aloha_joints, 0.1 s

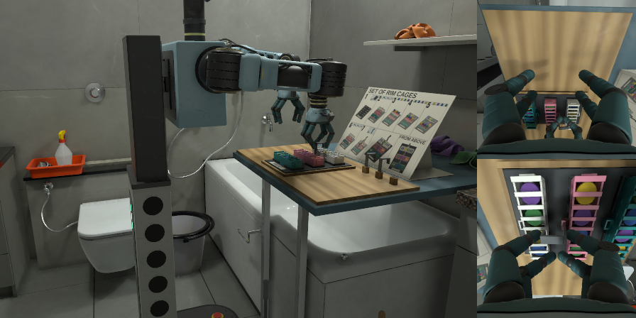R joints 85 10 -92 77 -94 84 67, 491 23 82, 1 3 -100, -100 0 -1, 34, tips 18 -29 130, 19 21 128, -19 9 126, -19 -8 125. L joints 109 50 -110 106 -80 82 54, 467 205 147, 0 0 -100, 100 1 0, 64, tips 19 40 131, 19 -40 131, -19 -40 131, -19 39 131. Torso joints 723. Base. Camera -218 -1133 380, 33 91 -26, 94 -34 0
[1.906, 0.866, -1.921, 1.842, -1.390, 1.430, 0.935, 0.57, 0.019, 0.040, 0.131, 0.019, -0.040, 0.131, -0.019, -0.040, 0.131, -0.019, 0.039, 0.131, 1.484, 0.167, -1.606, 1.340, -1.643, 1.472, 1.173, 0.30, 0.018, -0.029, 0.130, 0.019, 0.021, 0.128, -0.019, 0.009, 0.126, -0.019, -0.008, 0.125, 0.723, 0.000, 0.000, 0.000]

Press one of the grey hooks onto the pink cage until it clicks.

[1.906, 0.867, -1.922, 1.844, -1.391, 1.429, 0.936, 0.57, 0.019, 0.040, 0.131, 0.019, -0.040, 0.131, -0.019, -0.040, 0.131, -0.019, 0.039, 0.131, 1.486, 0.168, -1.602, 1.338, -1.640, 1.474, 1.170, 0.42, 0.018, -0.033, 0.131, 0.019, 0.031, 0.131, -0.019, 0.026, 0.130, -0.019, -0.026, 0.130, 0.724, 0.000, 0.000, 0.000]
